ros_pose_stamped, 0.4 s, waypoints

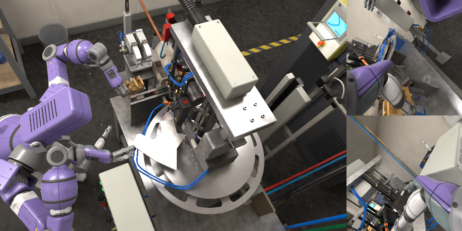R 437 79 596, 32 93 -16, 94 -33 -2, 96, tips 15 -12 123, 21 106 124, 4 106 125, -13 107 122. L 261 418 342, 25 26 -93, -76 65 -3, 82, tips 15 2 124, 21 -95 125, 4 -95 125, -12 -95 122. Camera 645 -266 1573, -6 47 -88, 93 35 13
right_pose: {position: {x: 0.4372, y: 0.0786, z: 0.5963}, orientation: {x: -0.625, y: -0.436, z: -0.523, w: 0.382}}
right_gripper: {position: 0.0960}
right_thumb: {thumb_x: 0.0149, thumb_y: -0.0120, thumb_z: 0.1231}
right_index: {index_x: 0.0211, index_y: 0.1056, index_z: 0.1242}
right_middle: {middle_x: 0.0039, middle_y: 0.1063, middle_z: 0.1253}
right_ring: {ring_x: -0.0126, ring_y: 0.1067, ring_z: 0.1216}
left_pose: {position: {x: 0.2615, y: 0.4185, z: 0.3424}, orientation: {x: -0.415, y: 0.891, z: 0.064, w: 0.173}}
left_gripper: {position: 0.0815}
left_thumb: {thumb_x: 0.0147, thumb_y: 0.0017, thumb_z: 0.1244}
left_index: {index_x: 0.0212, index_y: -0.0950, index_z: 0.1254}
left_middle: {middle_x: 0.0039, middle_y: -0.0947, middle_z: 0.1251}
left_ring: {ring_x: -0.0124, ring_y: -0.0951, ring_z: 0.1217}

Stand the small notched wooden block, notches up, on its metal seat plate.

right_pose: {position: {x: 0.4374, y: 0.0786, z: 0.5966}, orientation: {x: -0.626, y: -0.435, z: -0.523, w: 0.381}}
left_pose: {position: {x: 0.2317, y: 0.3824, z: 0.3765}, orientation: {x: -0.414, y: 0.892, z: 0.062, w: 0.169}}
left_gripper: {position: 0.0820}
left_thumb: {thumb_x: 0.0148, thumb_y: 0.0016, thumb_z: 0.1244}
left_index: {index_x: 0.0211, index_y: -0.0946, index_z: 0.1253}
left_middle: {middle_x: 0.0040, middle_y: -0.0949, middle_z: 0.1251}
left_ring: {ring_x: -0.0123, ring_y: -0.0953, ring_z: 0.1217}
